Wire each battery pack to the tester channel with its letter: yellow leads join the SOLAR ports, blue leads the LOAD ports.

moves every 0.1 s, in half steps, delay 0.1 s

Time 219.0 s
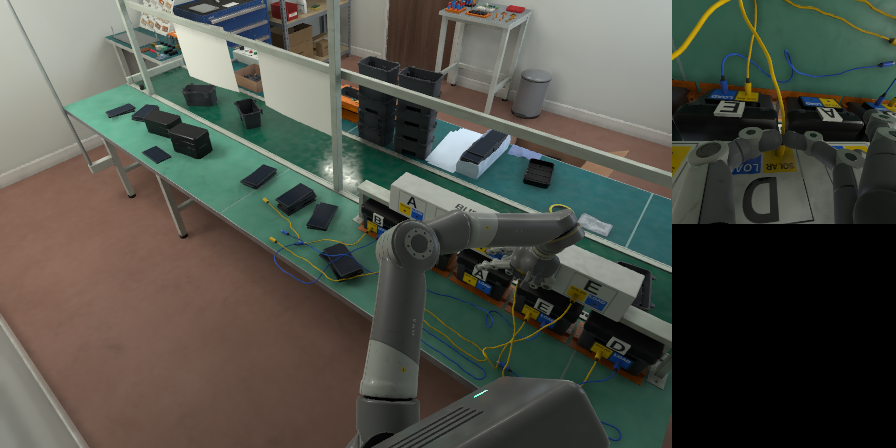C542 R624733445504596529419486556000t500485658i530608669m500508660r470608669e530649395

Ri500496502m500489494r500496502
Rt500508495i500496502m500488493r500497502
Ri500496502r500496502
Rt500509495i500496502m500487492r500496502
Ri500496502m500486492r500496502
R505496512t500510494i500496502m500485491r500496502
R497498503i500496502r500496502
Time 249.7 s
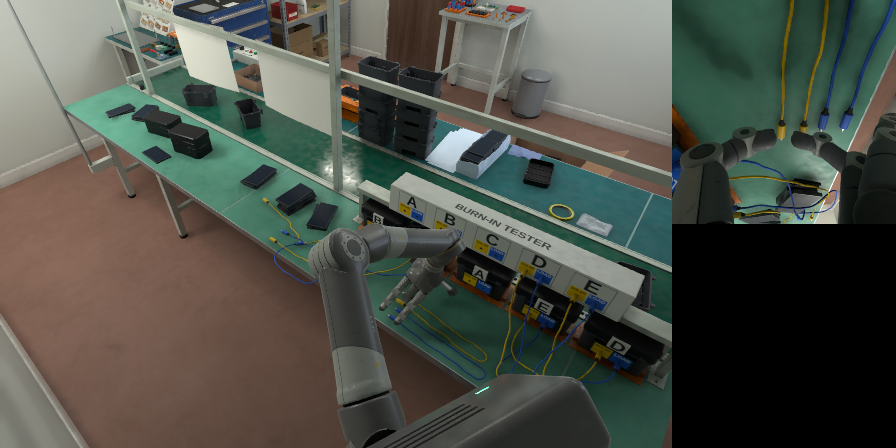C542 R555772461481597515428497431017t500479658i530622659m500519660r470624657e496660400

R502526499
R500516500
hold
hold
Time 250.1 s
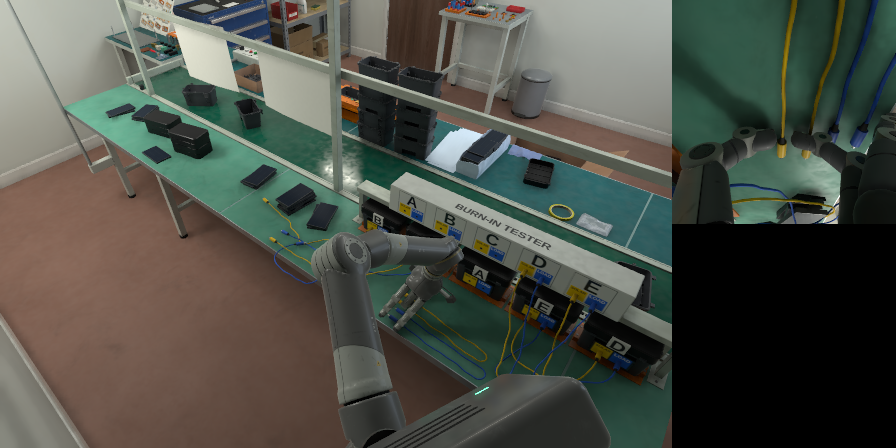C542 R555779461481597515427496432017t500479658i530622659m500519660r470624657e497664402

Rt500501500
hold
Rt500505500i500502498m500495500
hold
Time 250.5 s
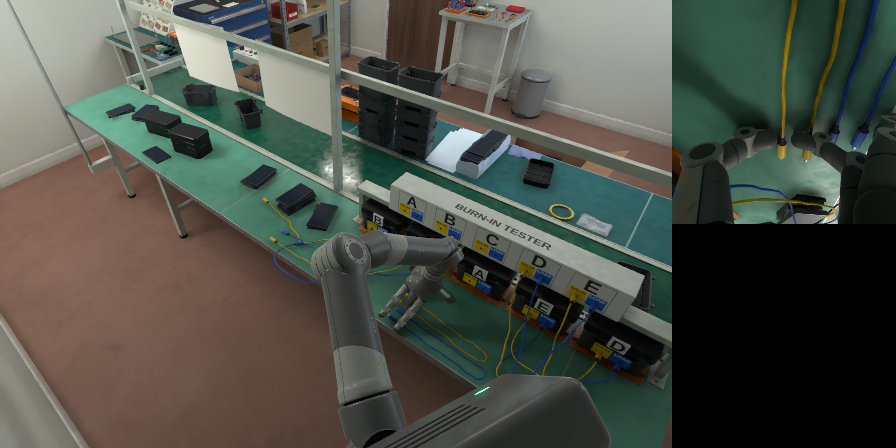C542 R555779461481597515427496431016t500479658i530622659m500519660r470624657e497664402

Rt500504500m500495500
Rt500504500m500495500
Rt500504500m500495500
Rt500504500m500495500
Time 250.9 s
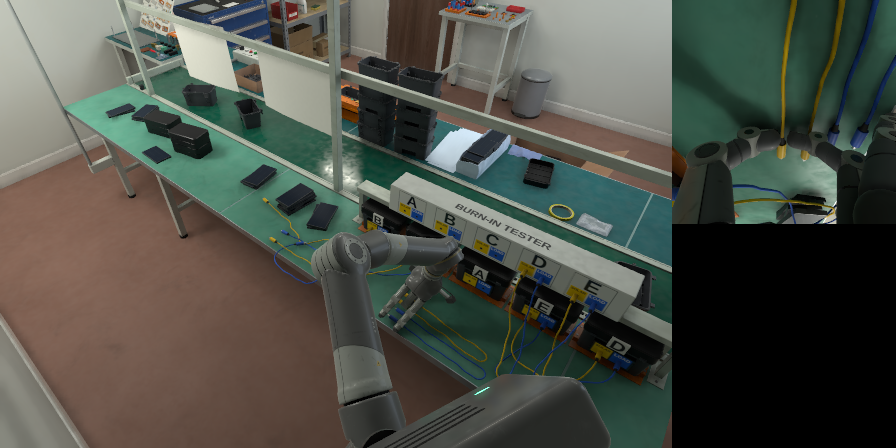C542 R555779461481597515427496431006t500484658i530622660m500513660r470624657e497664402

Rt500504500m500495500
Rt500501500m500499500
Rt500502498i500502498m500496498r500499501
Rt500503498i500499500m500494497r500494505
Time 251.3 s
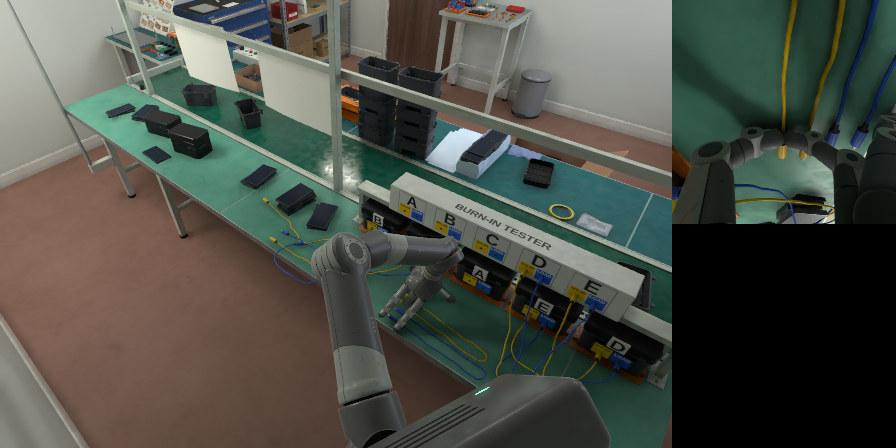C542 R555779461481597515427496431000t500487659i530622660m500509661r470624657e497664402

R498498499i500498501r500493506
R500490500t500504498i500498502m500494497r500492506
R500482500i500498502m500493496r500492506
R500474500t500505497i500498502r500492506
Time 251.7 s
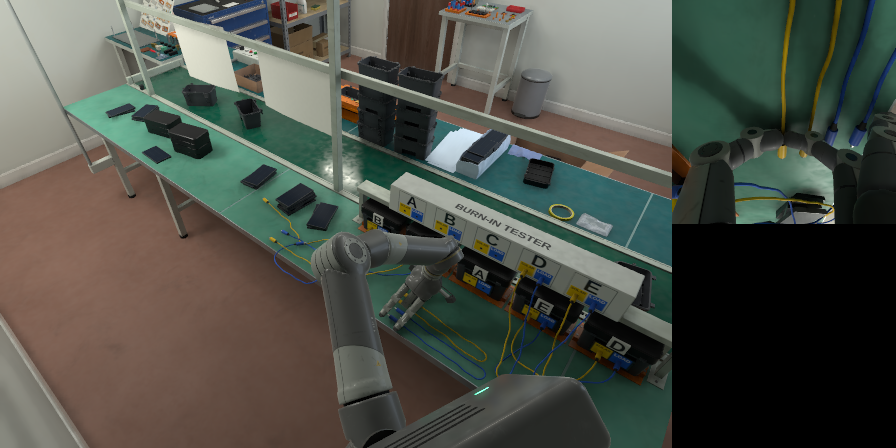C542 R555778461481597515427496431000t500487658i530617663m500509660r470618663e497663401

R500464500t500504498i500495503m500494497r500492505
R500450500i500495504r500492505e493476488
R500446500i500494504r500492505
R500460500i500494504r500492505
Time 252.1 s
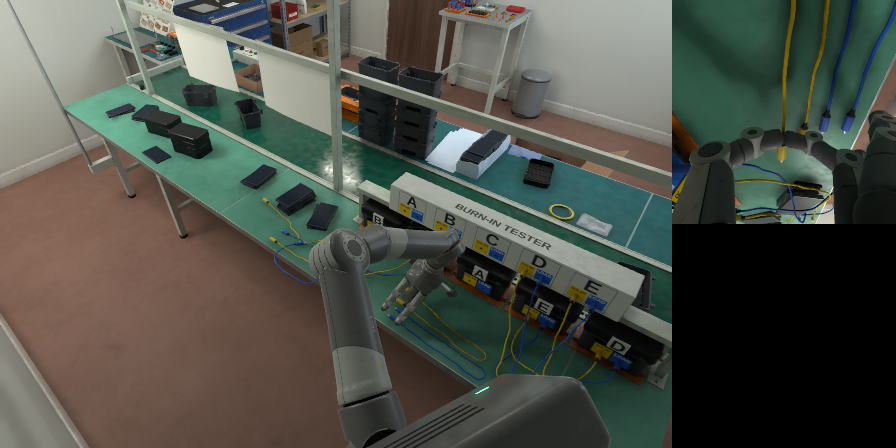C542 R555770461481597515427497432000t500487658i530613667m500509660r470608669e496659399

R500480500i500497502r500493504
R500494500
R500498500
hold
